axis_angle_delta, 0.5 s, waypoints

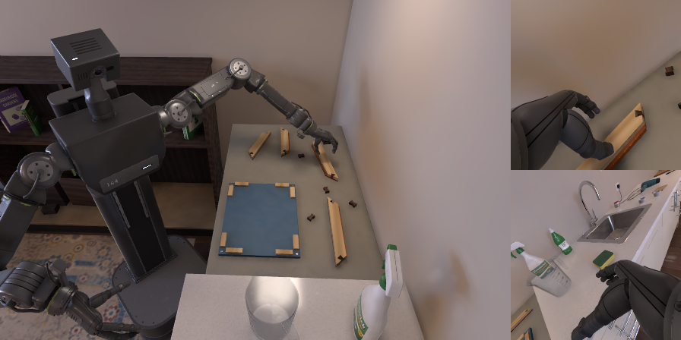R 544 -181 235, 16 88 -44, 92 -29 -25, 81, tips 13 -10 103, 18 89 104, 3 90 105, -11 90 102, -24 88 86. L 382 732 76, 25 8 -97, -70 -68 -23, 51, tips 13 -8 104, 20 -71 106, 5 -71 105, -8 -34 56, -18 -33 50. Base. Camera 943 -173 881, -56 50 -66, 67 74 -1

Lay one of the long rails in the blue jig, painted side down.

right position: 0.0 0.0 0.0; rotation: -0.97 0.00 0.23 0.1
left position: -3.1 3.2 -2.8; rotation: -0.67 -0.27 0.69 13.5; gripper: 5.1; thumb: 0.0 0.0 0.0; index: 0.0 0.0 0.0; ring: 0.0 0.0 0.1; little: 0.0 0.1 0.0
base: 0.0 0.0 0.0
